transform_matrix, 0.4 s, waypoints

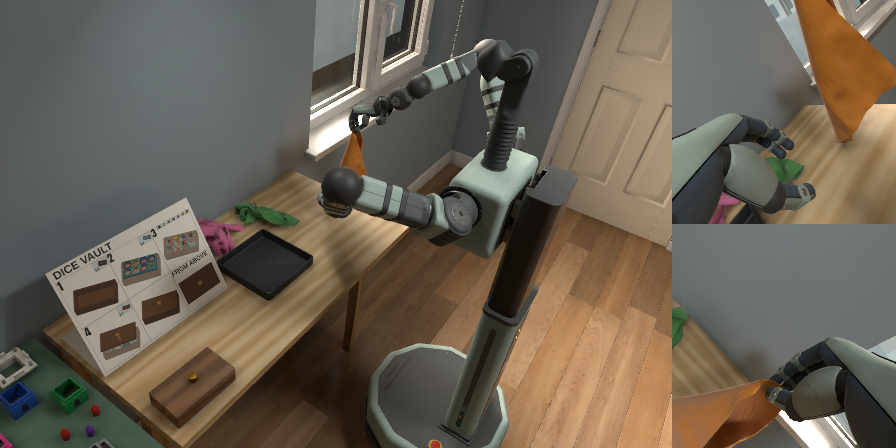R 544 -100 340, 23 2 -97, 97 3 23, 0, tips 14 36 103, 17 48 105, 3 46 105, -11 43 102. L 477 109 168, 14 -39 -91, -87 39 -30, 39, tips 12 -14 105, 20 -65 105, 5 -65 105, -9 -34 56. Base. Camera -263 1276 1194, 41 -67 -62, -82 -57 8
right matrix: -0.030 0.972 0.233 0.544 0.999 0.025 0.023 -0.100 0.017 0.234 -0.972 0.340; gripper: 0.000; thumb: 0.014 0.036 0.103; index: 0.017 0.048 0.105; middle: 0.003 0.046 0.105; ring: -0.011 0.043 0.102
left matrix: -0.467 -0.874 0.136 0.477 -0.835 0.386 -0.393 0.109 0.291 -0.297 -0.910 0.168; gripper: 0.039; thumb: 0.012 -0.014 0.105; index: 0.020 -0.065 0.105; middle: 0.005 -0.065 0.105; ring: -0.009 -0.034 0.056
base: 0.000 0.000 0.000

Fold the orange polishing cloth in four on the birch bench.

right matrix: 0.106 0.969 0.224 0.552 0.994 -0.107 -0.008 -0.101 0.016 0.224 -0.974 0.344; thumb: 0.015 0.047 0.098; index: 0.017 0.038 0.101; middle: 0.003 0.042 0.103
left matrix: -0.252 -0.960 0.119 0.466 -0.860 0.165 -0.483 0.094 0.444 -0.224 -0.867 0.174; thumb: 0.013 -0.013 0.105; middle: 0.005 -0.066 0.105; ring: -0.009 -0.034 0.055
